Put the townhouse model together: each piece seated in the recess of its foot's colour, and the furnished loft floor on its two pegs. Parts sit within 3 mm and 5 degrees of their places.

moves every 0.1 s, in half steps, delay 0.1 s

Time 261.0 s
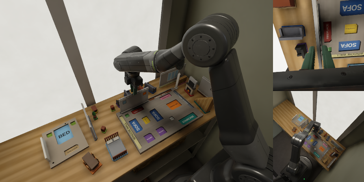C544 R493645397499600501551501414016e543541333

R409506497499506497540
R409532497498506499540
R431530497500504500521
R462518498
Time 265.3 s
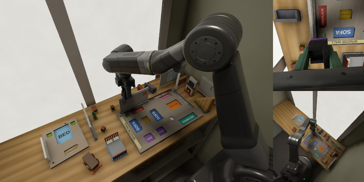C544 R486641384500600501554501416037e543537325

R575530395498502499500
R574534396498504499500
R571548402
R564564410500502500500
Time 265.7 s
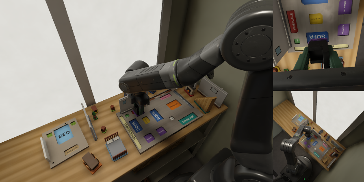C544 R502647362500600500552501415037e554528313

R551586430
R536598449500502500500
R520588472
R508564489
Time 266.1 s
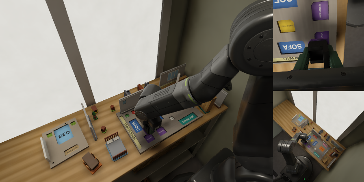C544 R513664346500600501551501414037e551529310

R503534499
hold
hold
R500500500
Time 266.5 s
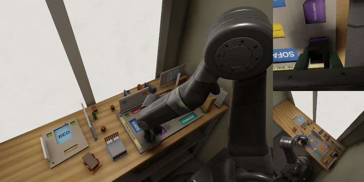C544 R514672345500600501551501414037e545532313

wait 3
R499502502
hold
hold
R501500498
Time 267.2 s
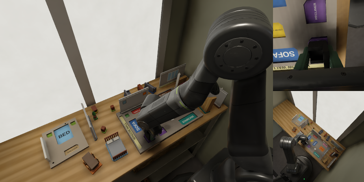C544 R514672345500600501551501414037e545533313

hold
R500502500
R500508500
R500510500499500497500
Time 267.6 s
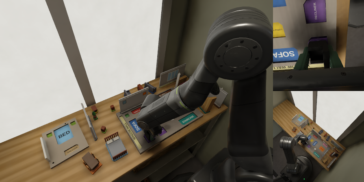C544 R514673345500600501551501414037e545533313

R501508498
R500508500500500500500
R502508501
R502510501
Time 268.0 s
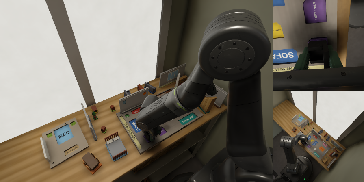C544 R514674345500600500551500414037e543534313

R501510498
R501510498
R500508500
R500506500
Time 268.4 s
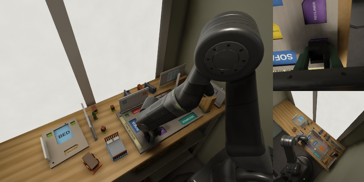C544 R514676345500600501551500414037e541535314

hold
hold
R500502500500500500510
R500502500500500500508
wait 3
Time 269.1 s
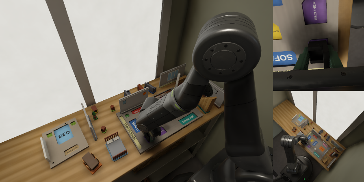C544 R514677345501600501551500414037e541535314

hold
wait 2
R503472499
R501442498
R496418498
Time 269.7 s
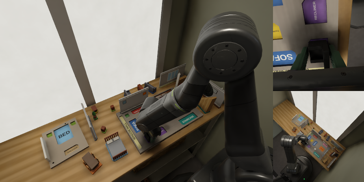C544 R514675345501600500551500414045e542534314

R485412494500498500540
R455428478500494500540
R418456463500488500540
R390488450498484499540
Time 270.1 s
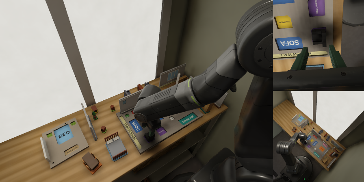C544 R509657343500600501552501415045e555527306

R378506444498484499538
R375516442500484500500
R375520442499484502500
R375522445499484502500
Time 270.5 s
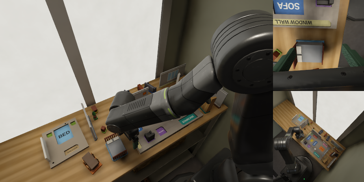C544 R484656332501600501562500421102e542532302

R375522445499484502500
R376522443499484502500
R382522446499484502500
R407518457499488502500
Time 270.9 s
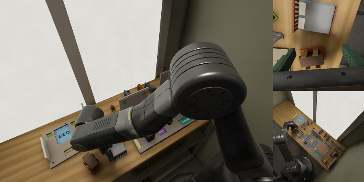C544 R458661319501600500571500429102e525543297

R435512472499492502500
R466506487499496502500
hold
hold
